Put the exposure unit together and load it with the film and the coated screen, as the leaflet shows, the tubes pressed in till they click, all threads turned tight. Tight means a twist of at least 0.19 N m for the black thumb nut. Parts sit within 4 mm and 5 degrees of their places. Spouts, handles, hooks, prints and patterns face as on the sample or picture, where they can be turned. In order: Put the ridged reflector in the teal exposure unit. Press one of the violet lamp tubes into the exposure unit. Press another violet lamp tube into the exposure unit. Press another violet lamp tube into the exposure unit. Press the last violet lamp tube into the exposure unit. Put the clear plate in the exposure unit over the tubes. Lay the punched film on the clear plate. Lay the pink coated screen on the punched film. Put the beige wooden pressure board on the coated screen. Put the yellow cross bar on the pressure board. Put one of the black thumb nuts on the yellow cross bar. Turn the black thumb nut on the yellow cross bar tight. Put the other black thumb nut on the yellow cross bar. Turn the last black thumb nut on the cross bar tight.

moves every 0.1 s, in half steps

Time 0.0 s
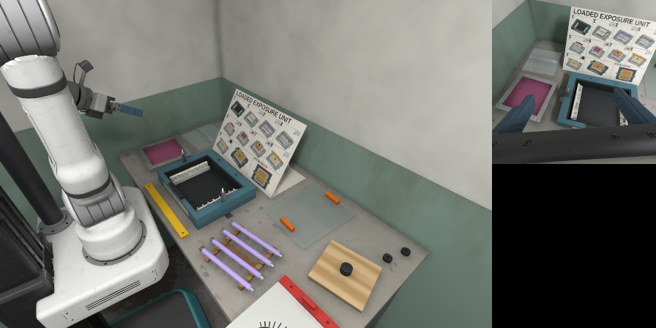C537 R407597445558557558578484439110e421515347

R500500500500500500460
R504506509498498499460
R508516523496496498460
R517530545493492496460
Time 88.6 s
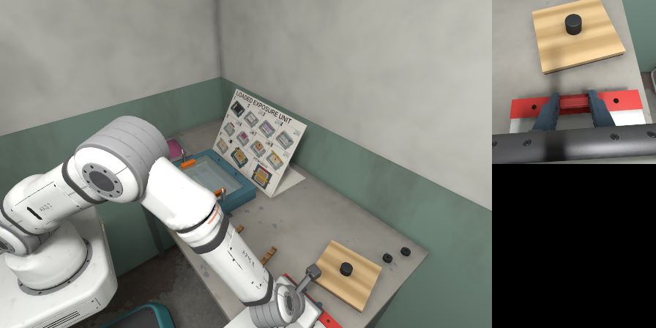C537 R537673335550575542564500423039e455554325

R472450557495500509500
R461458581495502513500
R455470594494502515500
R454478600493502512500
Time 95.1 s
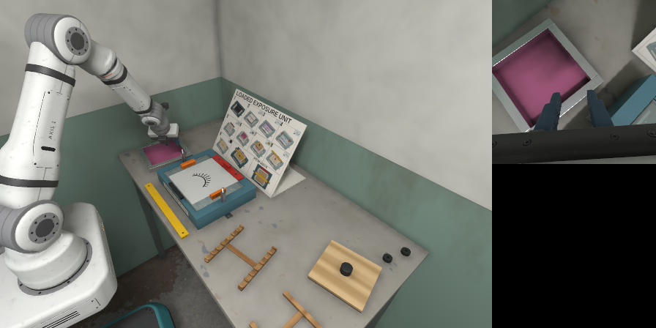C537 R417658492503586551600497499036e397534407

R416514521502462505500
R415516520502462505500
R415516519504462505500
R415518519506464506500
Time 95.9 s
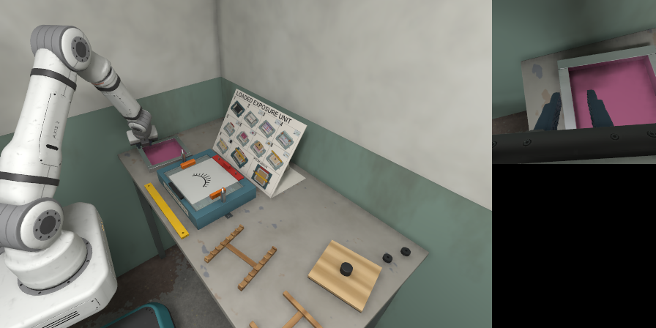C537 R383666500471580552588501548036e390541417

R461508509505484503500
R480504503504492502500
hold
hold
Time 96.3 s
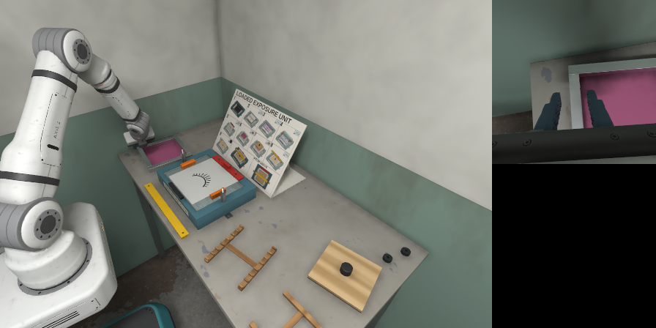C537 R379667501467579552585501553036e389543419

hold
R498508504
R495522509
R493540514500498500500
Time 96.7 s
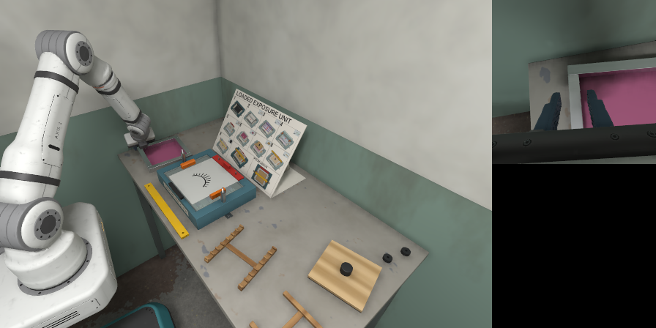C537 R379670502467579552585501553036e389545421

R491550518
R491546518
R491534513
R493522510
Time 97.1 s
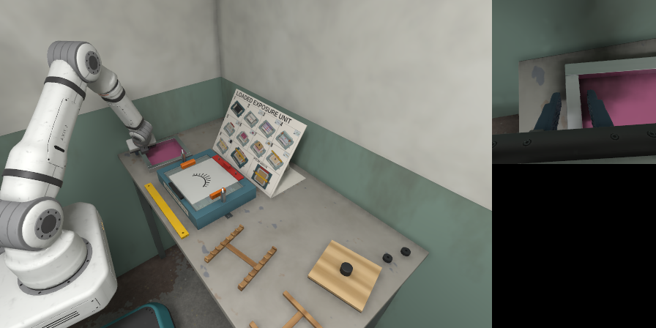C537 R377678506467579552585501553036e389552427

R494516506
R498510504
hold
hold
R500498500500500500464
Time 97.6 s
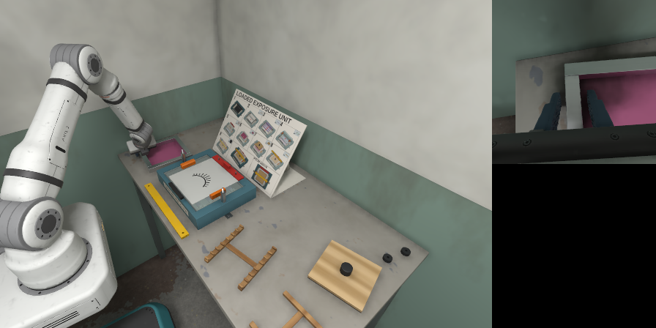C537 R376680506467579552585501553036e389554429

hold
hold
R500500500
hold
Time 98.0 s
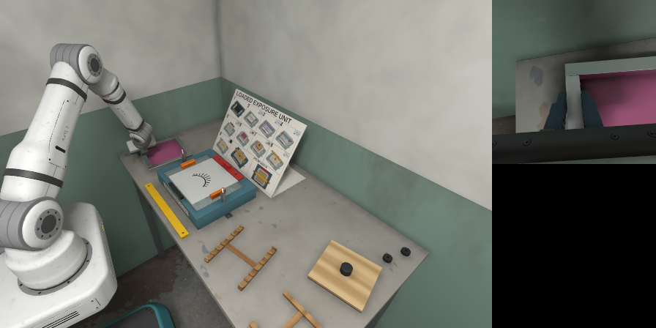C537 R376680506467579552585501553020e388554429

hold
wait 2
R500484500
R502462501501500498500
R508428502504506497500
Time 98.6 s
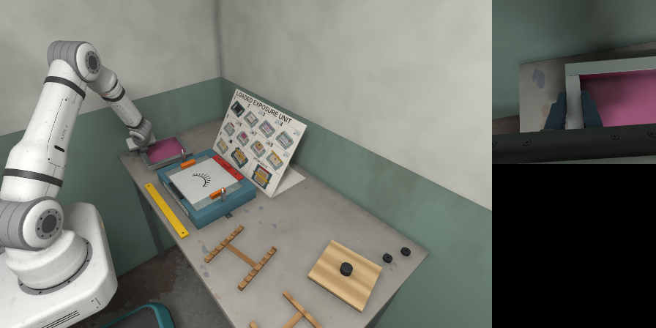C537 R377675507467579552585501553019e388552427

R517402502506514494500
R531396505504526493500
R541402508501534494500
R547418505499536497500
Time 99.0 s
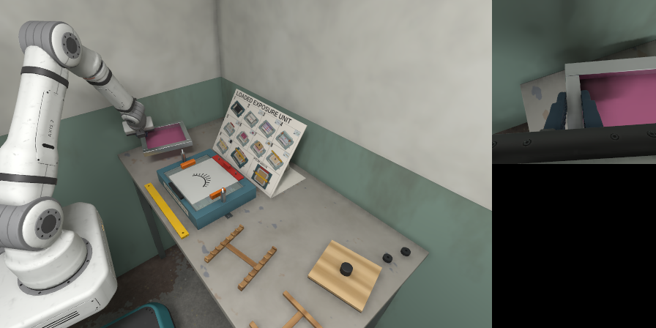C537 R383655508480579559594498534019e386539415

R554430497501536498500
R560444484501538498500
R561456474499538497500
R564466464496538498500
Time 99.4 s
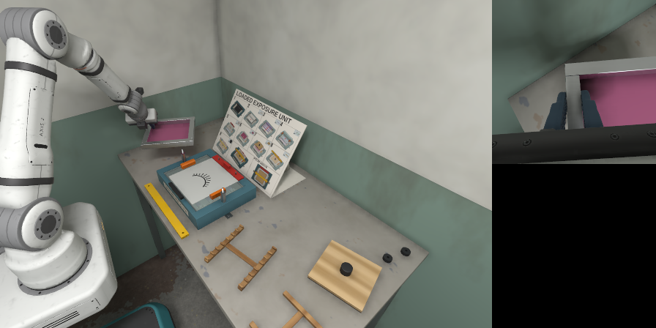C537 R396644504497579562600498507019e386531406

R569474455496538498500
R573484453498538499500
R573492453498538499500
R570500458498536499500
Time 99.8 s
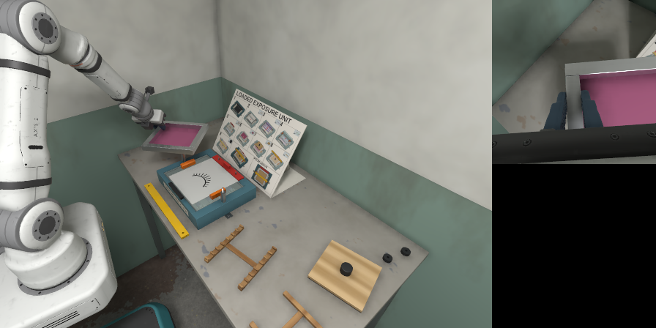C537 R411641494513580559598500479019e388526398

R564504461498532499500
R565508462499532497500
R571512461501536498500
R576518459502538496500
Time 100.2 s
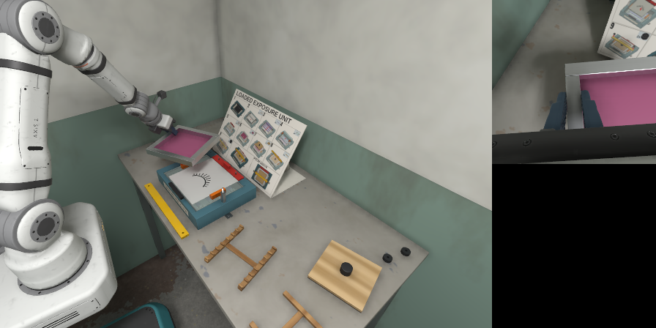C537 R425643487527580554589500455019e391526396

R578522460502538496500
R578524460503538499500
R579528458503540499500
R578536455501538498500
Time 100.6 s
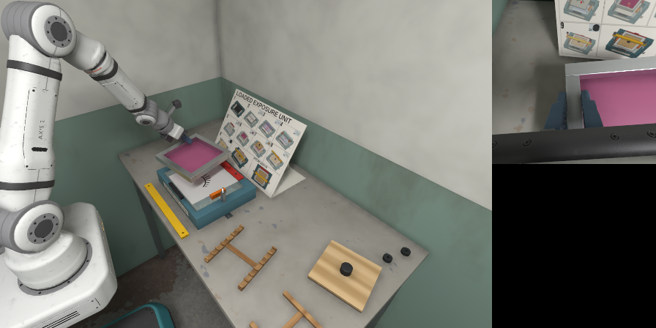C537 R441648478542578546573501432019e395527398

R575548456499536497500
R557550465498528499500
R531546480496516500500
R509530491
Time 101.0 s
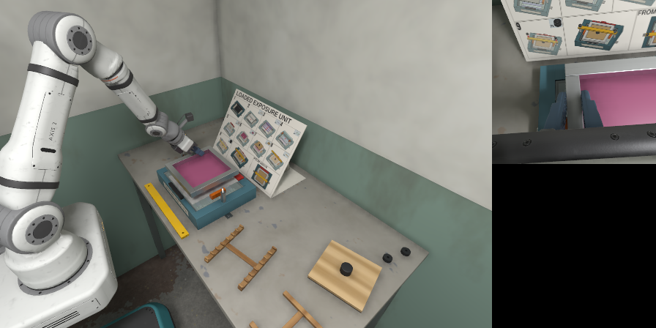C537 R451658473549579538561501421019e402533404

R500514496
hold
hold
R499498497496500498500
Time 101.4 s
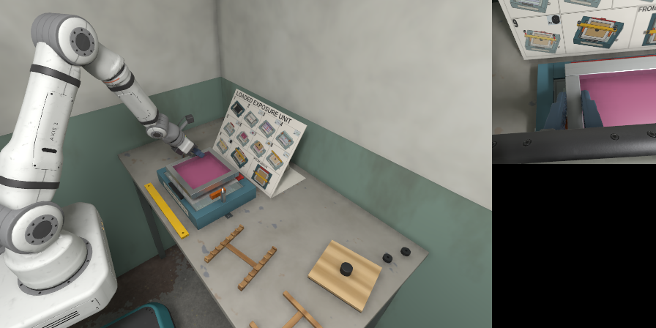C537 R451659472549579538561501421019e402534405

hold
R499502497
R499516497
R499528497
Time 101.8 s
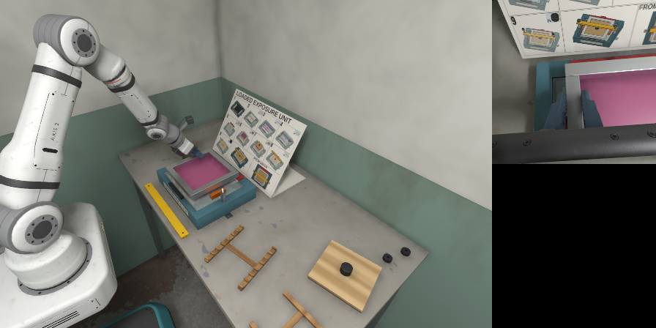C537 R451661472549579538561500421019e402535406

R501532498
R499530497
R499524497
R499516497
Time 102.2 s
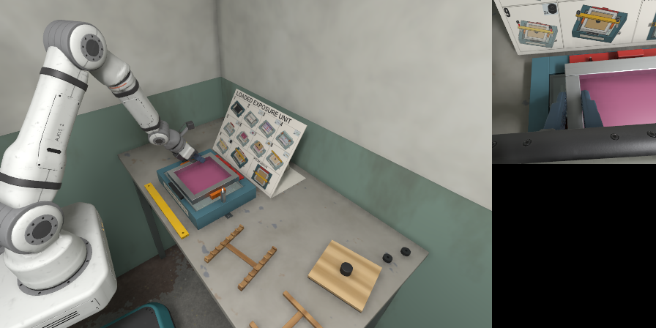C537 R452665472550578538561499420020e404538409

R497516496
hold
hold
R497508496
R497498496
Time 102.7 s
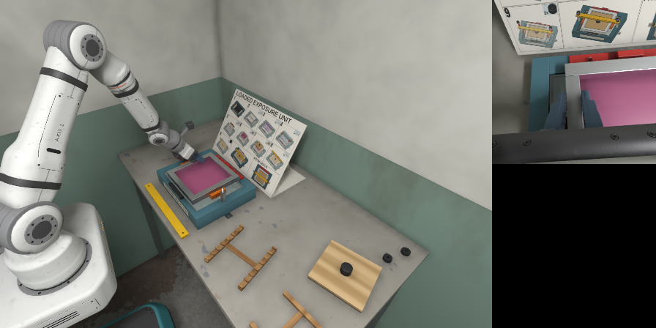C537 R452665472550578538561500420020e404538409

R499484497
R499468497
R499464497
R499474497
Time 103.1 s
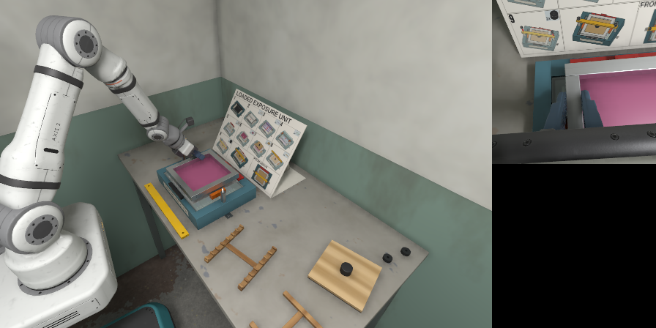C537 R451661472549579537561500420019e402535406

R500488500
hold
hold
R499498497
R499500497
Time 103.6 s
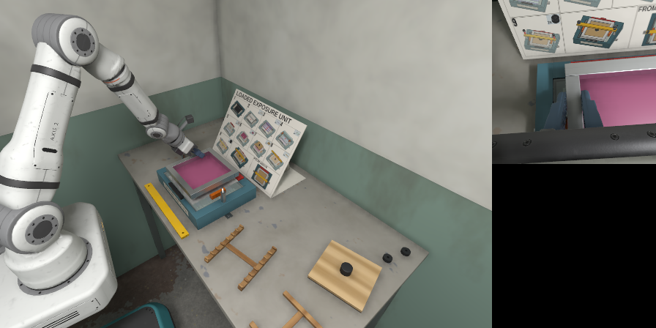C537 R451659472549579538561500421019e402534405

R499512497
R499526497499500497500
R499532497
R499530497
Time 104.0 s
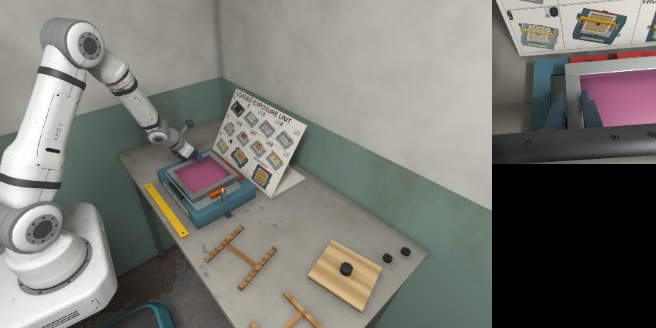C537 R451664472550578538561500421019e403537408

R499524497
R499516497
R499516497497500501500
hold
hold
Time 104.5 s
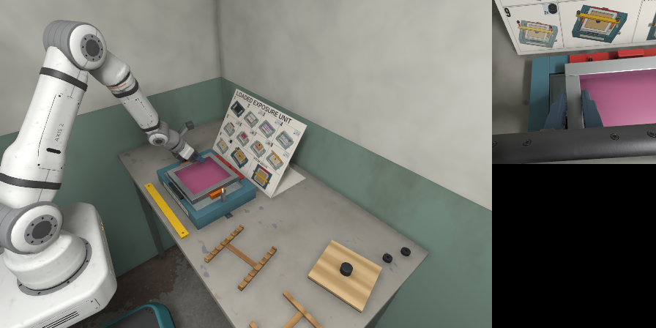C537 R451665472550578538561499421020e404538410

R499506497
R499496497
R497492496496500503500
hold
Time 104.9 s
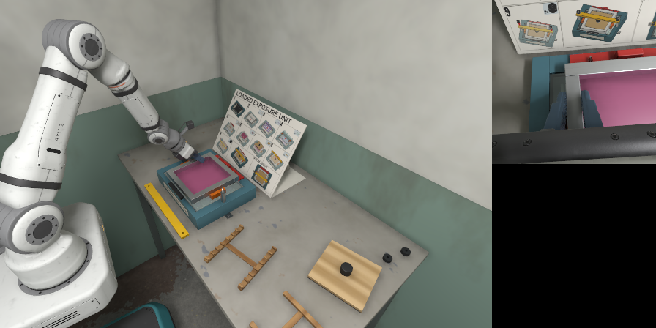C537 R451665472549579537561500420019e403537409

R499498497497500501500
R499504497
R499508497
R499508497
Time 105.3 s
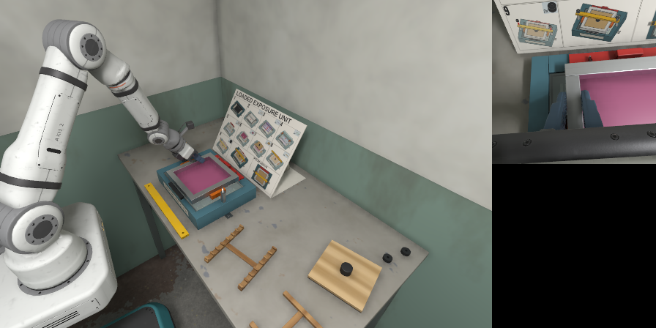C537 R451665472550578537561499421019e404538409

hold
hold
hold
hold
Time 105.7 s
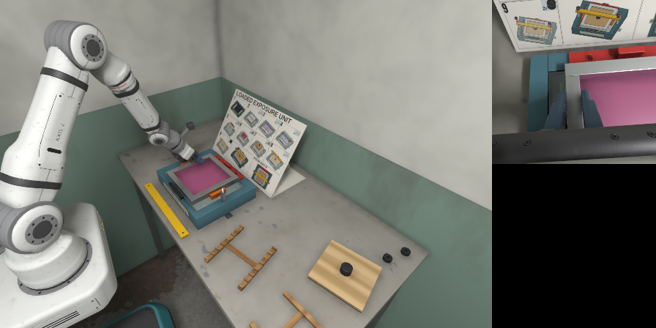C537 R451666472549579537561499421019e404538409

hold
hold
hold
R499500497
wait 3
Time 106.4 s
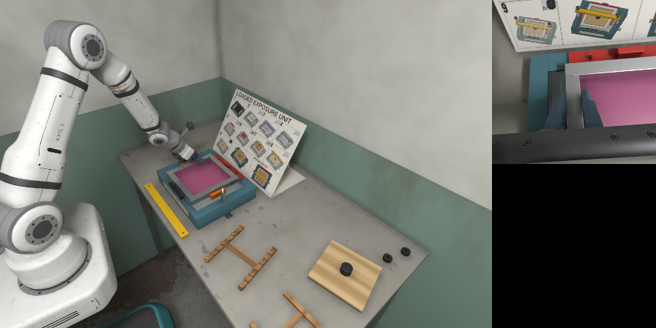C537 R451666472549579537561499420019e404538409

R501502498500500500510
hold
hold
hold
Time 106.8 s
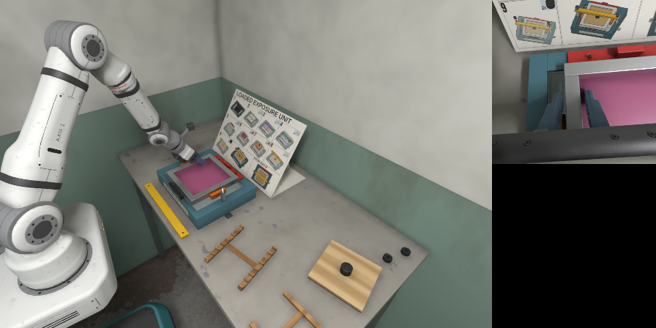C537 R451666471549579537561499420029e404538409

hold
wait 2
R500482500
R506466494501502498520
R529460470500504500500
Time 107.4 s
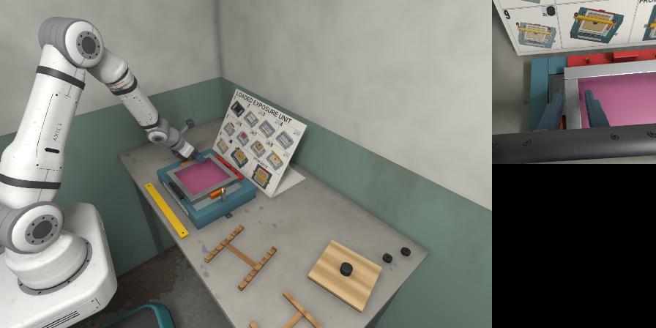C537 R452662471550579537560499420035e403536407

R555466443496506503500
R576476425493510505500
R582486419493510505500
R583492417493510505500
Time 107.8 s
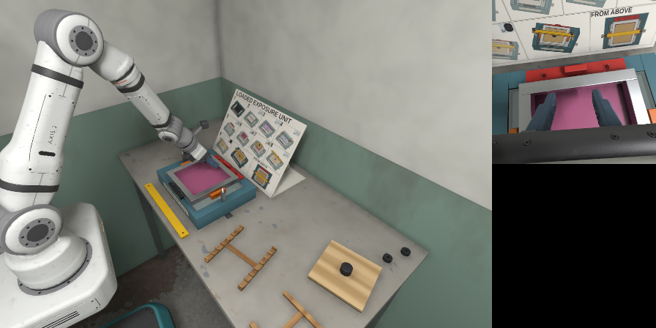C537 R467658455549582530555498417049e409531397

R582494414494510506500
R582494414497512505500
R581496416497512505500
R581500416497510505500
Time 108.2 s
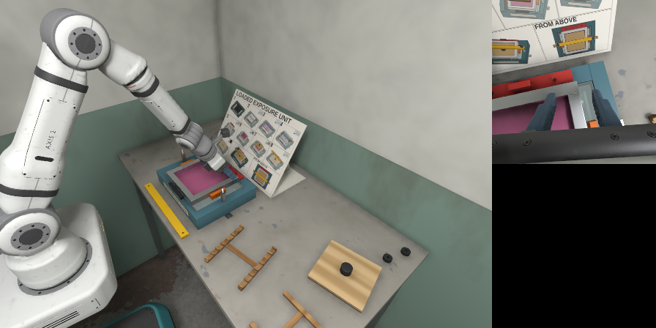C537 R484657437547585525548499412049e417530388

R579502415498510504500
R579504415500510504500
R577506414501510503500
R577508414501510503500
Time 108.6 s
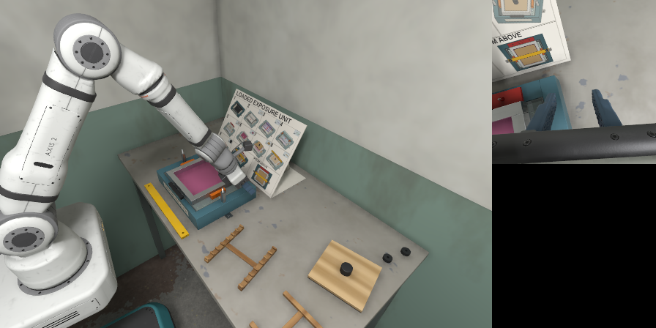C537 R501658419546586522542500409049e426531380

R577508414502510501500
R579508415502508501500
R579510415503508499500
R579510415504508497500
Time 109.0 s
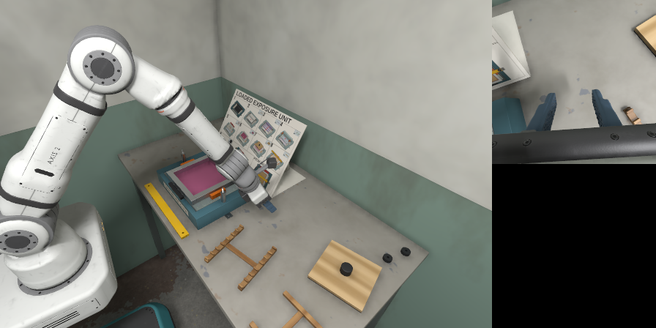C537 R517660401547586521537502407049e436534371

R576510416505506496500
R579508415504504493500
R579508415505504491500
R581508416506502489500
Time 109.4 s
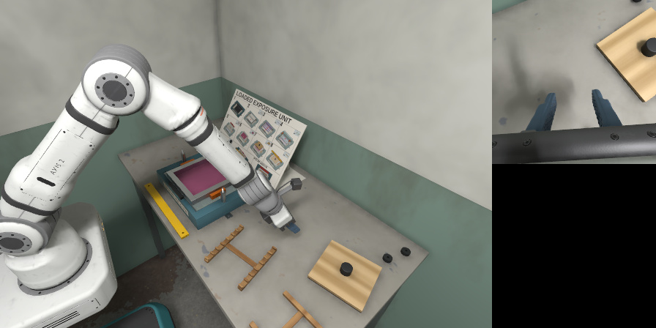C537 R533662383551583522534504406049e445540361

R581506416504502488500
R581506416502502488500
R580508418503500486500
R580508418501498485500
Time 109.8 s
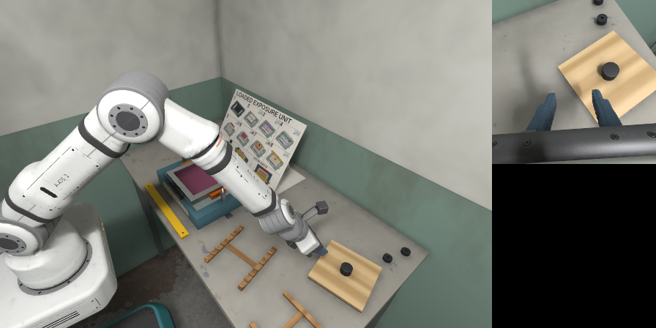C537 R550664366558577524534503406049e453548351

R575506422501500485500
R559504441500500487500
R539502460500500491500
R519500481
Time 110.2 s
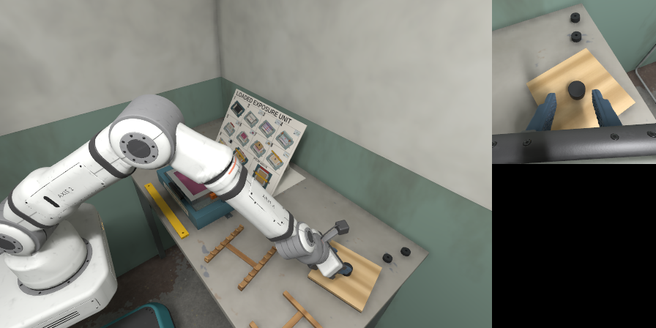C537 R561665354564573525535501406049e459555344

R506500494499500497500
R500498500
hold
hold
hold
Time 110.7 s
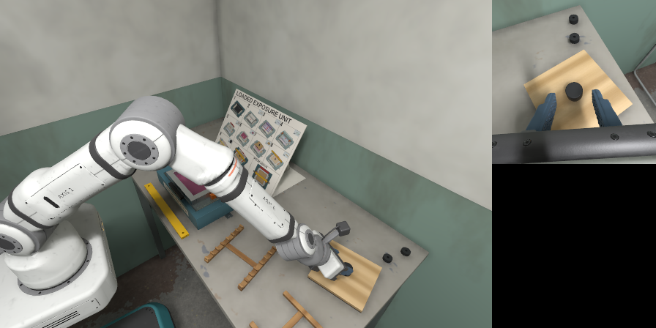C537 R561665354565572524535500406049e459555343

R499500502
R499498502
hold
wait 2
R504510502
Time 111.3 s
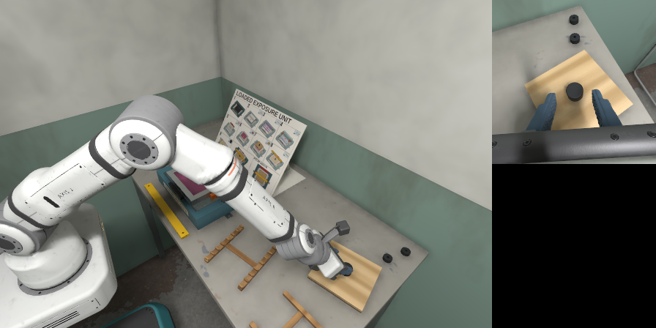C537 R561665354565572524535500406049e459555343

R509522505
R517536507
R523544508
R521542507
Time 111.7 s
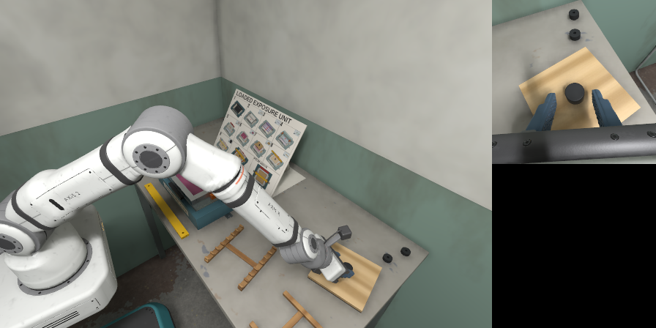C537 R564672355565572524535500406049e463561344

R515532506
R510520503
R508514502
R505508503
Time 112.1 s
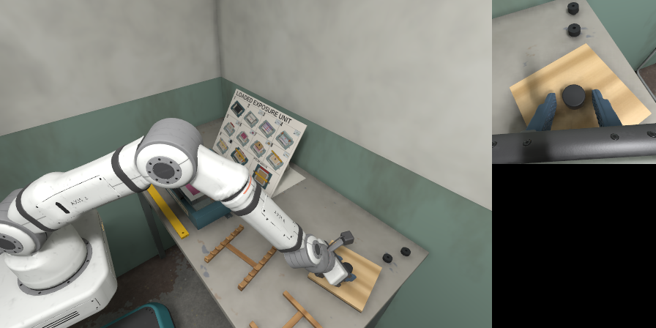C537 R567677356565572524535500406049e466566344

R502502501
hold
R498500499500500500460
R500500500500500500460
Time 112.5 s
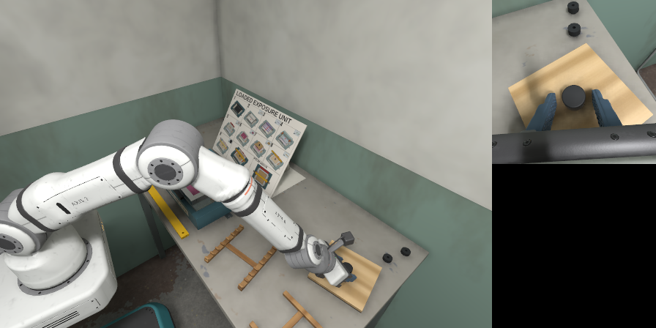C537 R567678356565572524535500406048e466567345

R500500500500500500460
R500498500500500500461
hold
hold
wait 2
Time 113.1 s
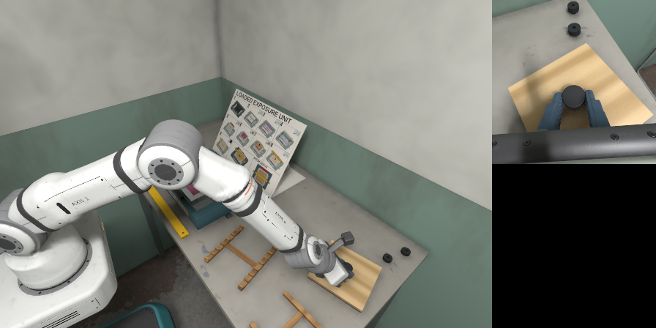C537 R567678356565572524535500406030e466567345

R498484499
R494466503
R475448521501504503500
R452442543502510508500
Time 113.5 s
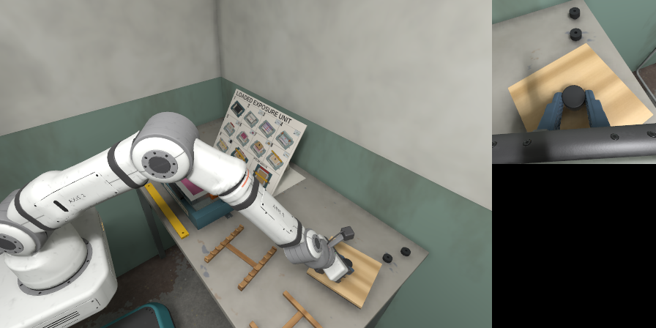C537 R565672358564573524534501406030e463562346

R434446560501512512500
R424456566500512513500
R419464568500514513500
R418464570501514512500
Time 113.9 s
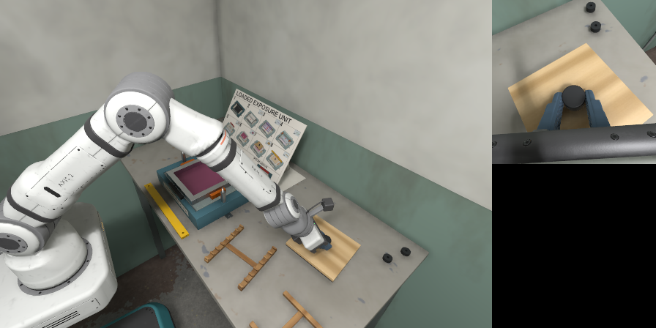C537 R551662371560578518524504403030e453547355

R416464569500512509500
R415464566498512508500
R413464565497510505500
R413464565498510504500
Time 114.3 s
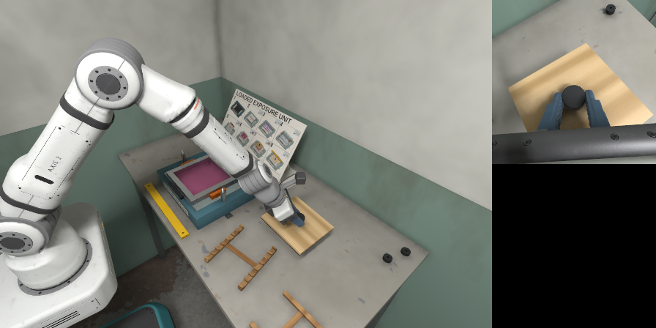C537 R533654385556582512516504401030e440536364

R413466562499510502500
R411466561500510500500
R409466560498508499500
R410468559499506497500
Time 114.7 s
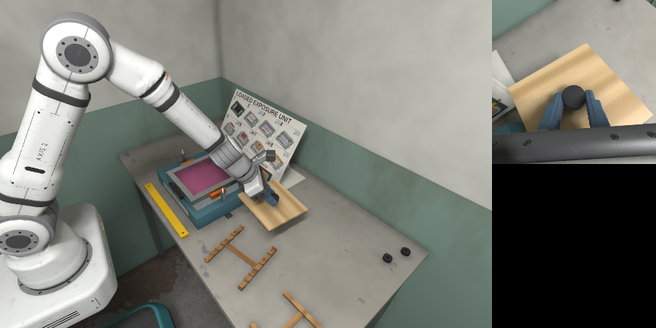C537 R515647398557582507509503400030e426528370

R410472559499504497500
R411476561500504496500
R410482563500502496500
R411488566500500496500
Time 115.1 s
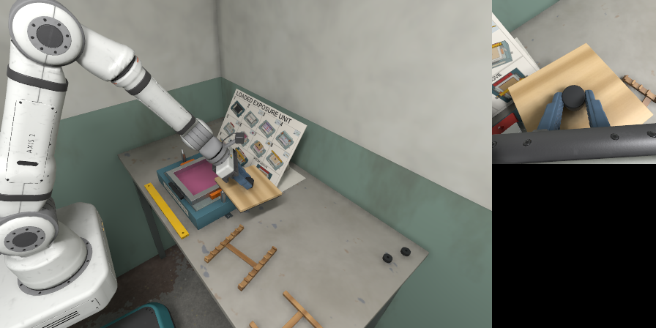C537 R496642411560580505506502400030e413523374

R412494569501500494500
R412498569501498494500
R412504571501496494500
R414508572501496494500
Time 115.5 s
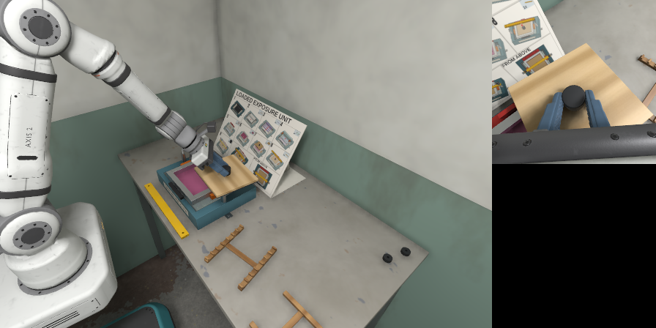C537 R478642426563577506507501400030e404522380

R416514573502494492500
R417518571503494490500
R421530564502494492500
R431540558498494495500
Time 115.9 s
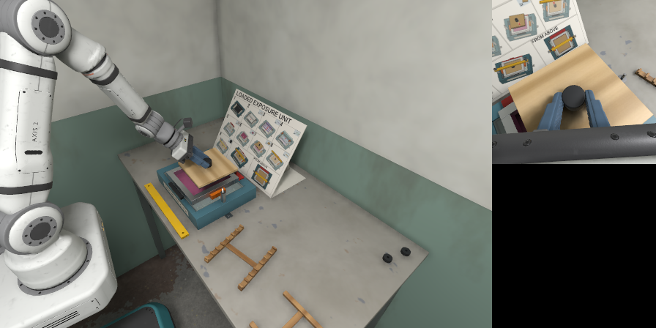C537 R461646441568573509511502401030e398524391

R457544538
R482538517496498498500
R495522504
hold
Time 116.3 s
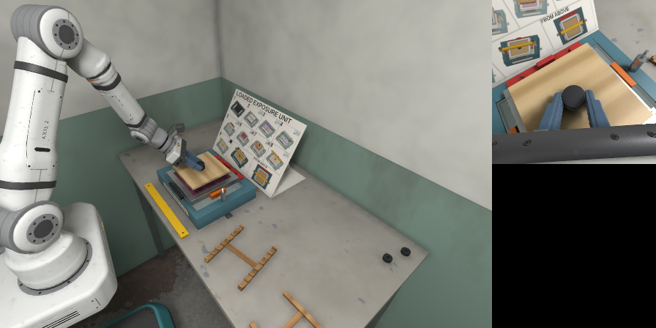C537 R455654446569572508513499401030e398529400

hold
hold
hold
hold
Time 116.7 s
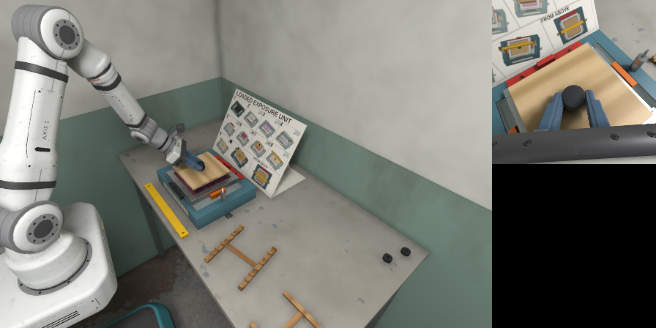C537 R455654446569572508513499401030e398529400

R499514497499500502500
R499528497
R500534500499500502500
R500530500
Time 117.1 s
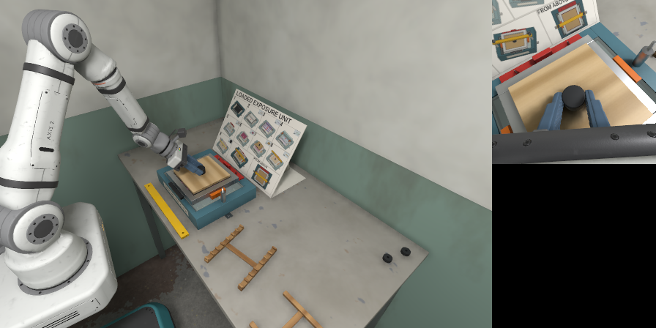C537 R455659446568573508513499401030e399532403

R500524500
R498516499
R498508499
R498502499
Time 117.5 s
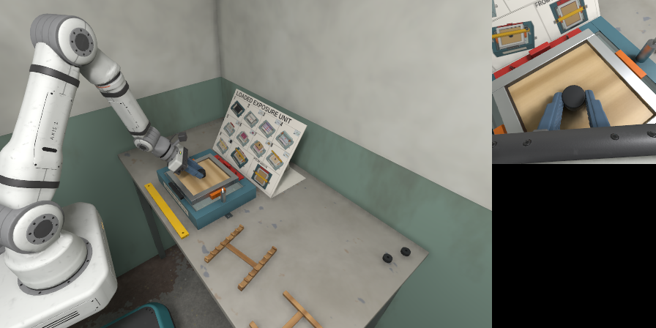C537 R455662446568573508513499401030e400534406

hold
hold
R500500500499500502511
hold
hold
